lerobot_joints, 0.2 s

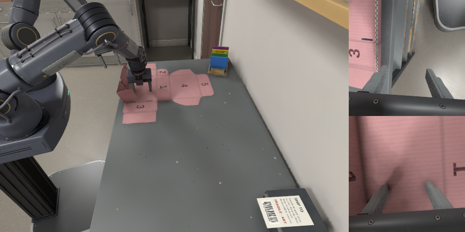R joints -13 72 20 80 -47 37 -18, 499 102 17, 6 24 -97, 97 -24 0, 70. L joints 39 28 12 121 -34 19 -104, 382 327 66, 18 -14 -97, -95 23 -21, 70. Torso joints 576. Base. Camera 397 -809 629, 21 72 -66, 95 -30 -3
{"right_j1.pos": -13.2, "right_j2.pos": 72.2, "right_j3.pos": 20.1, "right_j4.pos": 80.1, "right_j5.pos": -46.6, "right_j6.pos": 37.0, "right_j7.pos": -17.5, "right_grip.pos": 64, "left_j1.pos": 38.6, "left_j2.pos": 28.5, "left_j3.pos": 11.7, "left_j4.pos": 120.8, "left_j5.pos": -34.3, "left_j6.pos": 19.1, "left_j7.pos": -103.7, "left_grip.pos": 64, "t1.pos": 576.3, "forward.pos": 0.0, "left.pos": 0.0, "turn_left.pos": 0.0}

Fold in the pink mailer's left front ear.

{"right_j1.pos": -13.3, "right_j2.pos": 73.5, "right_j3.pos": 19.2, "right_j4.pos": 80.0, "right_j5.pos": -47.2, "right_j6.pos": 36.1, "right_j7.pos": -17.1, "right_grip.pos": 63, "left_j1.pos": 36.0, "left_j2.pos": 33.5, "left_j3.pos": 6.2, "left_j4.pos": 120.4, "left_j5.pos": -38.2, "left_j6.pos": 13.5, "left_j7.pos": -101.1, "left_grip.pos": 64, "t1.pos": 575.4, "forward.pos": 0.0, "left.pos": 0.0, "turn_left.pos": 0.0}
